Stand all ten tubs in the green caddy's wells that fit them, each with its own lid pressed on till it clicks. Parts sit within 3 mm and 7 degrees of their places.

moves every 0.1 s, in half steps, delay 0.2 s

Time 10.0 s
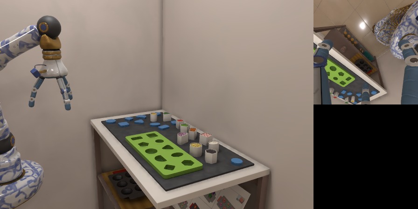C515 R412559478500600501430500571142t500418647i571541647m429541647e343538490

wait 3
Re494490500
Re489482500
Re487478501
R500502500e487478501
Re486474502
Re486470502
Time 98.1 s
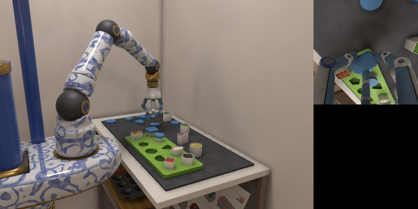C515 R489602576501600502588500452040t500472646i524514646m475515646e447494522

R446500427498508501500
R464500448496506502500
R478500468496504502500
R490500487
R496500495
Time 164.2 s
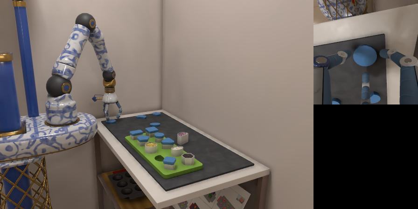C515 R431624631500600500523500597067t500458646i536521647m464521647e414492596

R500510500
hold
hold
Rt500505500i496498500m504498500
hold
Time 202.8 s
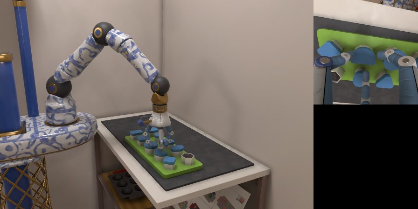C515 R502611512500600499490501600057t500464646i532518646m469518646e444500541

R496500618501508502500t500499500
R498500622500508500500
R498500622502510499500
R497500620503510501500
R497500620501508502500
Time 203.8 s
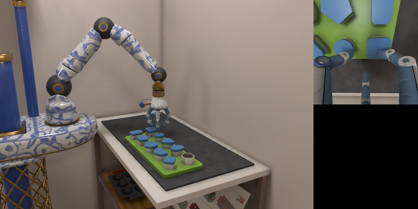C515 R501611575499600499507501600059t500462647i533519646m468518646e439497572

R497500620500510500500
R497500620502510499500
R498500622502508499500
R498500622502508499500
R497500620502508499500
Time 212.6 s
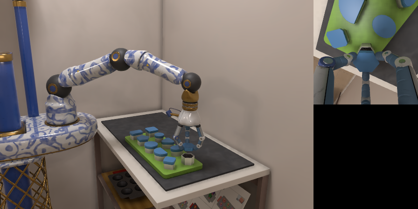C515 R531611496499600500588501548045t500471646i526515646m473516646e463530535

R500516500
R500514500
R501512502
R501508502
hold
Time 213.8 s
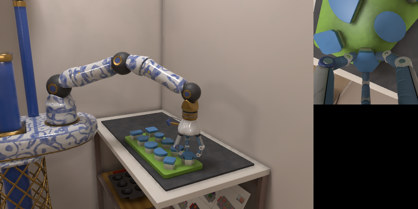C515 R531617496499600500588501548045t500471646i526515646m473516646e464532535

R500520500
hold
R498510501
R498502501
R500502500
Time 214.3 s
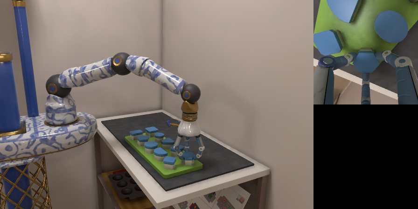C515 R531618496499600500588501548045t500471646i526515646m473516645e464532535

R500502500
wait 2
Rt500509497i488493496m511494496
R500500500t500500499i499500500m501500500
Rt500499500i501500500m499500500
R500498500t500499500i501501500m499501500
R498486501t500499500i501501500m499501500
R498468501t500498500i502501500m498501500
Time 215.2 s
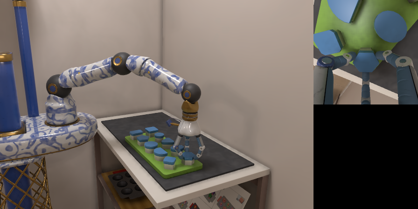C515 R531617496499600500588501548049t500468646i528516646m471517646e464532535

R489442505t500490500i507504500m493504500
R476420514t500485500i512507500m488507500e478440526
R453406528t500485500i512507500m488507501e462410544
R430400541
R412402553
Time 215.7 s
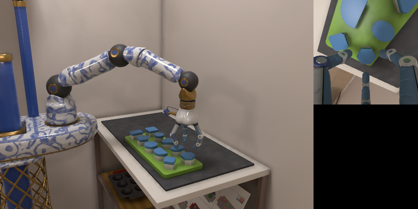C515 R526601500499600500588501548075t500454646i539522647m460523646e459519540

R399414560
R393440565501498502500i501501500
R390466564
R392484563501500502500
R394494563
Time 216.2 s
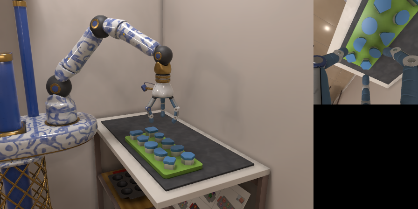C515 R497582517501600500588499548084t500450646i543525647m457525647e434491553

R403498559
R417500551
R441500535
R463500521501500502500
R483500511
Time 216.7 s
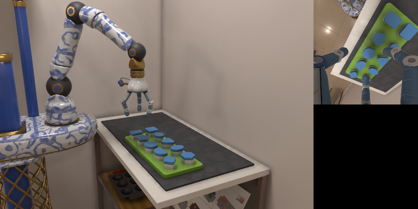C515 R477582529501600500588499548084t500450646i543525647m457525647e411480556

hold
hold
hold
hold
hold
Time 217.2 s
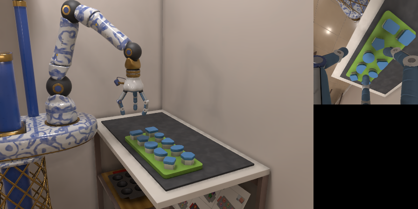C515 R475582530500600500588500548084t500450646i543525647m457525647e409479556

hold
hold
hold
hold
hold
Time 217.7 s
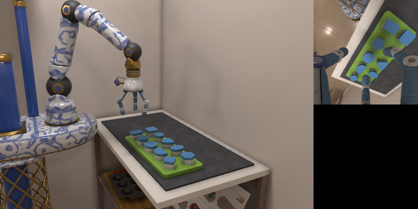C515 R475582530500600500588500548084t500450646i543525647m457525647e409479556

hold
hold
hold
hold
hold
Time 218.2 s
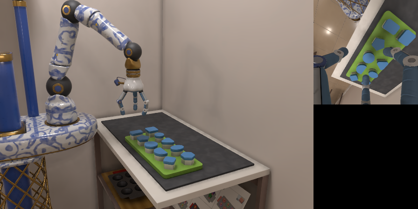C515 R475582530500600500588500548084t500450646i543525647m457525647e409479556

done
